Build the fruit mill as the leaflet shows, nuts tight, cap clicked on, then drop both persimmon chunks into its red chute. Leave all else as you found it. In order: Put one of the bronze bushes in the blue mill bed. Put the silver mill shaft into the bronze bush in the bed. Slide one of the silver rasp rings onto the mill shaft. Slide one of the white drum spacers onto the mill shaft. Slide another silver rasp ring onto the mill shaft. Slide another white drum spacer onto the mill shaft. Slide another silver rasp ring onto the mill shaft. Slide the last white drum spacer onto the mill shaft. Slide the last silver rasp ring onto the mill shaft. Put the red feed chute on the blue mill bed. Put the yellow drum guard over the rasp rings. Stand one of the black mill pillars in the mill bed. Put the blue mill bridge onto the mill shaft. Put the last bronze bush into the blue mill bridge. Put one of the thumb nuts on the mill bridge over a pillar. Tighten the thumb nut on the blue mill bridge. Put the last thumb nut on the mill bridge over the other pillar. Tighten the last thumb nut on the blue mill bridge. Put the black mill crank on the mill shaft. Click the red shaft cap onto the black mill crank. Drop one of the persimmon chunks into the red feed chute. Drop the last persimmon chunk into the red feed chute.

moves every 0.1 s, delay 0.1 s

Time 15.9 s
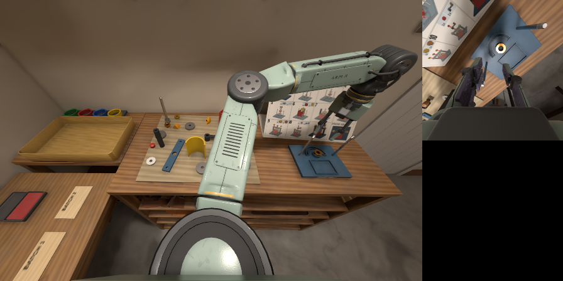C548 R608593345500600500563500423041e520547330 E500549

R451480517500502500500e457489502
R449488517e456493501
R448494517499502501500e455498500
R447497518e455501499
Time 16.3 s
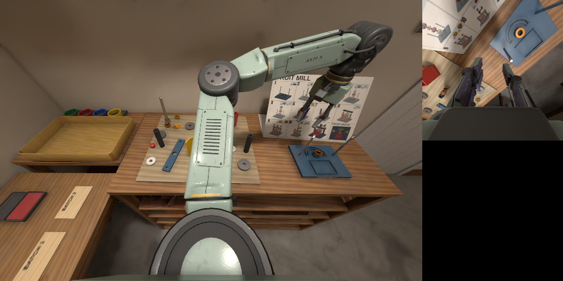C548 R588584351500600501562500421041e502543331 E500549

R446498518499502501500e455503497
R447499517500502500500e456504495
R447499517500502500497e458504493
R447499518500502501500e461504491
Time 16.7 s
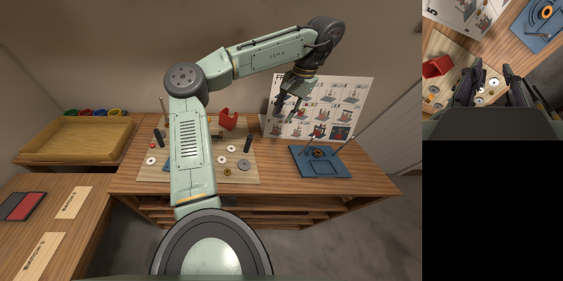C548 R566583358501600500559500419041e483544330 E500549

R448499518499502501500e464504490
R448499518500502501500e465505489
R447498518500502500500e466505488
R447499517500502500500e469505487
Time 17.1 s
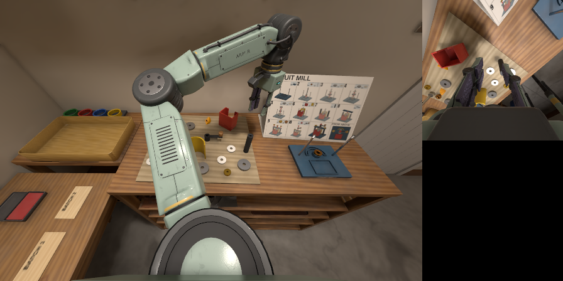C548 R544582366500600500557500418038e467546326 E500549

R447499517500502501500e471505486
R447499517500502501500e474505487
R448498517500502501500e476502486
R448499517500502500500e478492482
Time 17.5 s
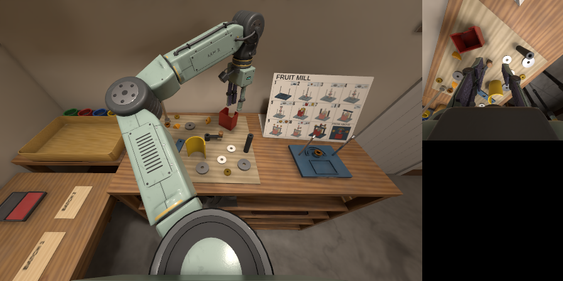C548 R522582373500600500554500416038e454548320 E500549

R447499518e480490481
R446498518500502501500e483496485
R446498518500502501497e486502489
R447499518500502500500e488504491
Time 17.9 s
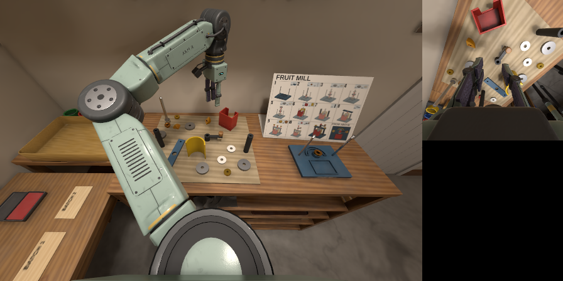C548 R500581381500600500552500415038e446546313 E500549

R447499517500502500500e490503493
R447499517e493502495
R448499517501502501500e495501496
R447499518501502501500e498502499
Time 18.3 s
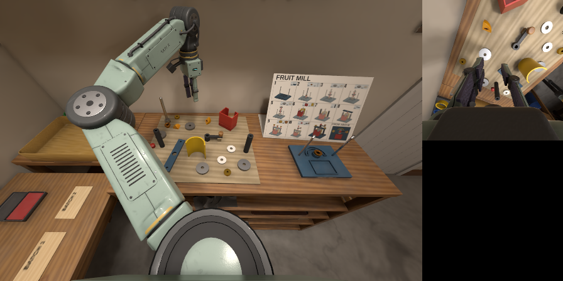C548 R478581388501600499550499413035e441548310 E500549

R447499518500502501500e502501502
R448500518500502501500e506500505
R449500517501502501500e508500507
R452501517e512501510
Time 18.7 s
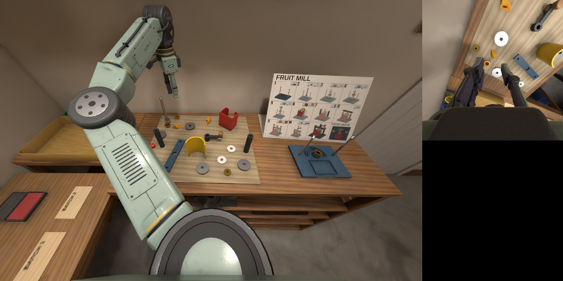C548 R455581395501600499547499412035e442549311 E500549

R459504515e515502513
R475510509e507504509
R491513504e497506500
R500509501
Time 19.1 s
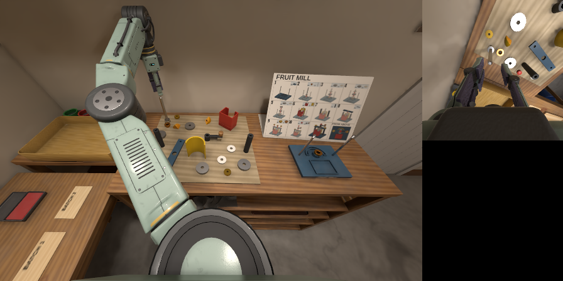C548 R439582401501600500546499411035e447549315 E500549

hold
hold
hold
hold
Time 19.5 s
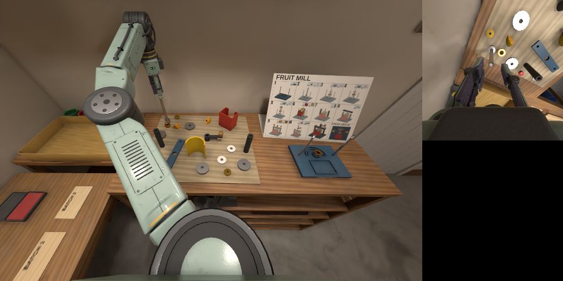C548 R439585401500600500546500411035e445551315 E500549

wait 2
R499507502500501500500
R498514503500502500500
R499521502
R500523501500501500500
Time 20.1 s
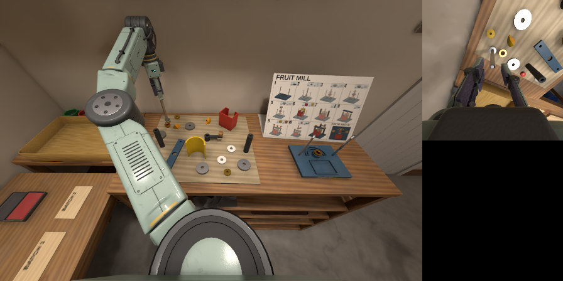C548 R438588402500600500545500410035e445552315 E500549

R500520500
R500515500500500500465
R500509500
hold
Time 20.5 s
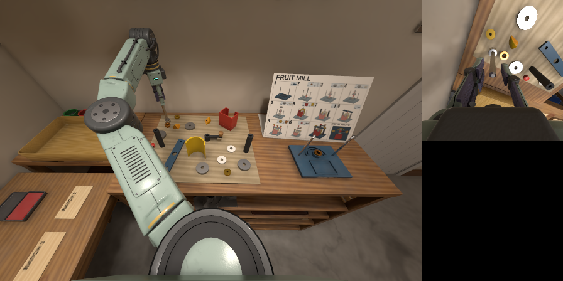C548 R438596402500600500544500410032e442557314 E500549

R500500500
hold
hold
hold
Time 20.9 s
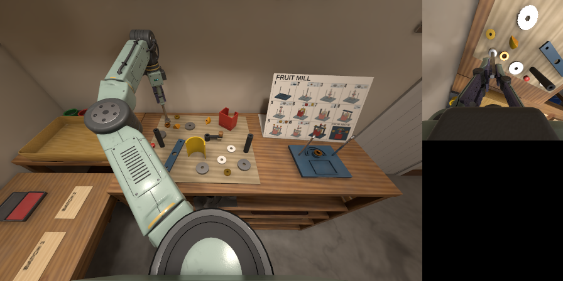C548 R438597402500600500544500410011e442557314 E500549

hold
hold
R500490500
R502480499
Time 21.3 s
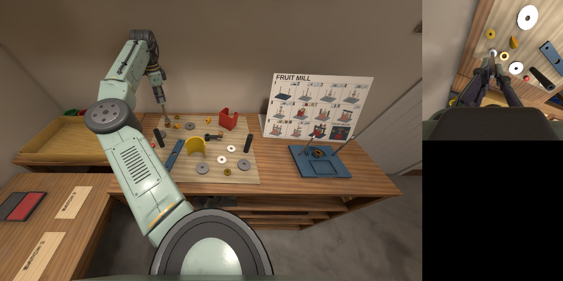C548 R438596402500600500544500410010e442557314 E500549

R513470496e506482499
R526467492e503481496
R539469487e499483493
R546476484e496488492
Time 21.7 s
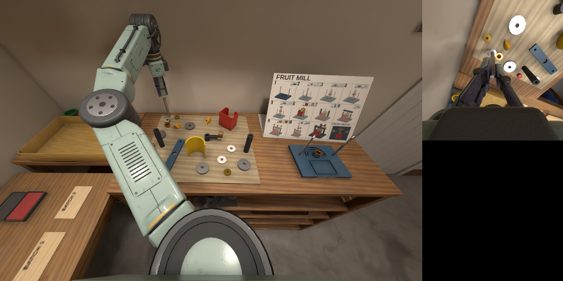C548 R445584399499600500544501410010e443551313 E500549

R549483483e497491494
R552485483e500492497
R553487483499499499500e503493499
R553489483e505494501
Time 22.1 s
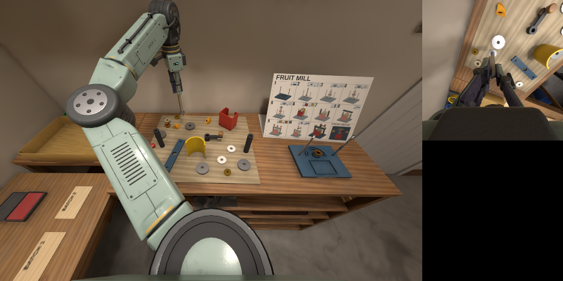C548 R466577392499600501544501410010e442547311 E500549

R554490482e507494503
R554490482e509493503
R553490482e512493506
R554490482e515492508
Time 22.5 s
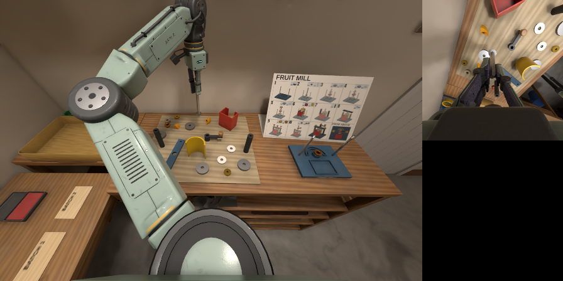C548 R488573385499600500545500411010e445544311 E500549

R554491483500499500500e517492509
R553490483e519491509
R553490482e521491510
R552490482e523491510
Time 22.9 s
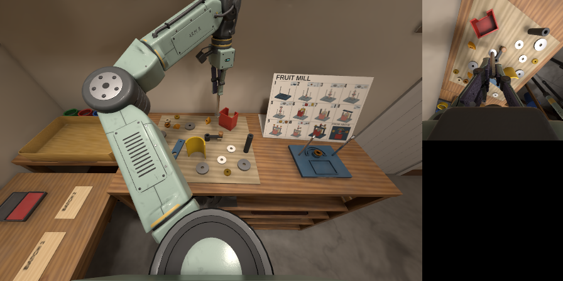C548 R510569378499600500546501411010e452540315 E500549

R553490482e526490510
R551491483500499499500e528490510
R553490483e531490510
R553490483e533490510
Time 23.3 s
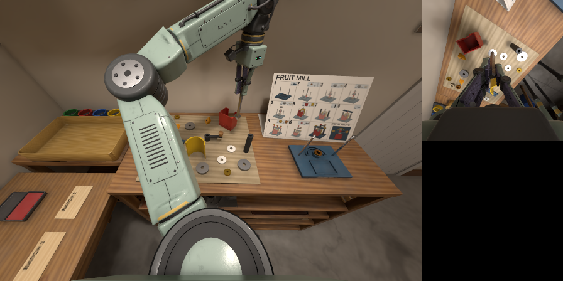C548 R532566370500600500547500412010e462536319 E500549

R553490483e535491509
R552490483500499500500e537491507
R553490482e540492506
R553490482e541492504
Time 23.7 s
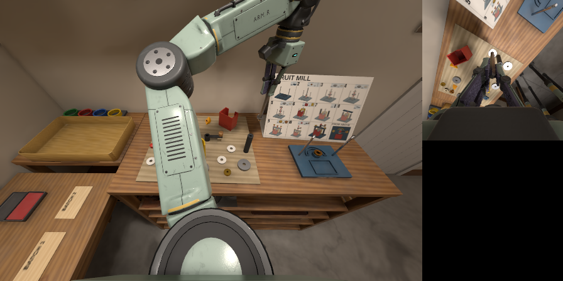C548 R554562363499600500547500412010e477532323 E500549

R553490482e542492502
R553491483e544493500
R553491482500499499500e546494498
R552491483e547496496
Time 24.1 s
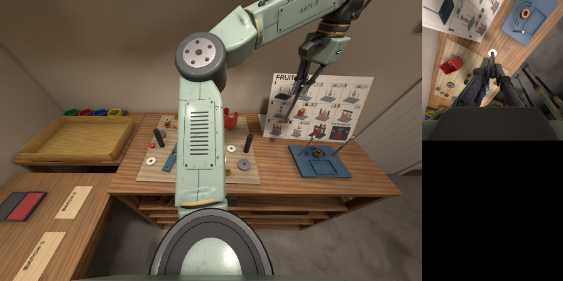C548 R576558356499600500548500412010e496529324 E500549

R553492482e549497494
R553494482e550499492
R553499482501499500500e550502489
R551506483e547506489
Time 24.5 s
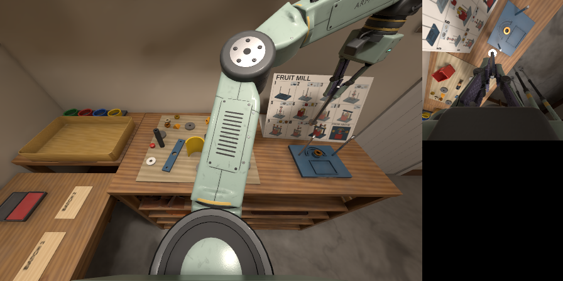C548 R598555348500600499548500413010e516528321 E500549

R547517485e540511491
R541529487e530515496
R525542492e510518506
R511550497e495520514
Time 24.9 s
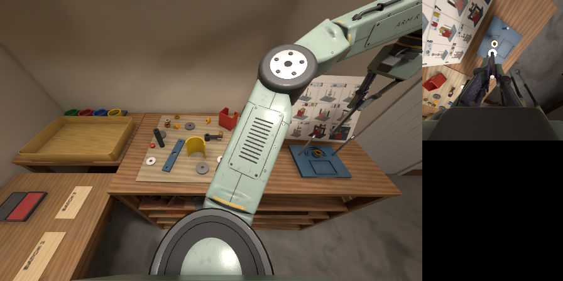C548 R616564342499600500549500413010e534532318 E500549

R502551501e488520516
R499547501e488519514
R499535500e491514510
R499521500
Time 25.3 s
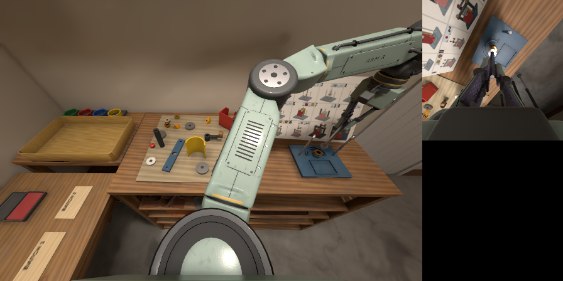C548 R618584341500600500549500413010e532540323 E500549

R500509500
hold
hold
hold
hold
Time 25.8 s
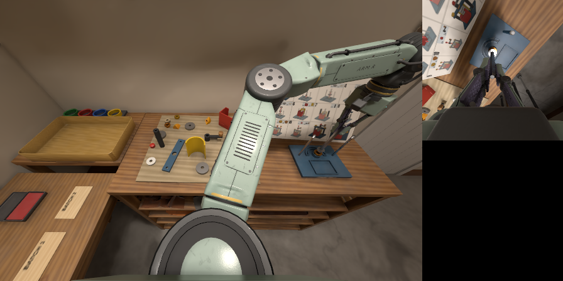C548 R618588341500600500549500413010e531543325 E500549

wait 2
R500501500
R500503499
R500505499
R500505500
R500505500
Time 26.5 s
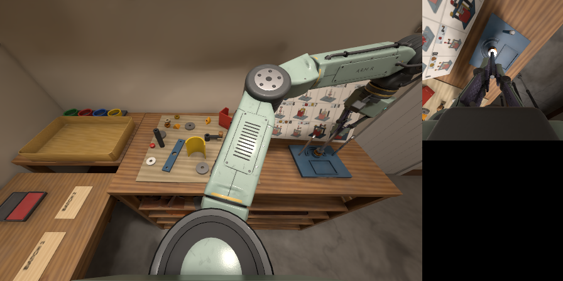C548 R618589341500600500549500413010e530543325 E500549

R500505500
R500505500
R499506500
R499504500
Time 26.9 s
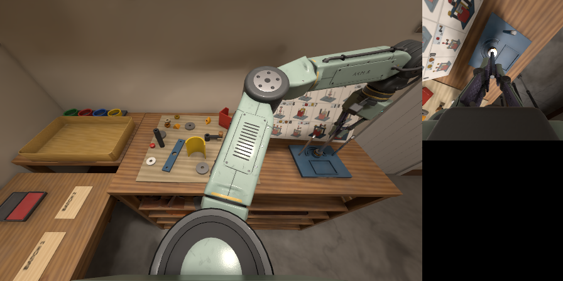C548 R618592341500600500549500413010e530544326 E500549

hold
hold
R500501501500500500519
hold
hold
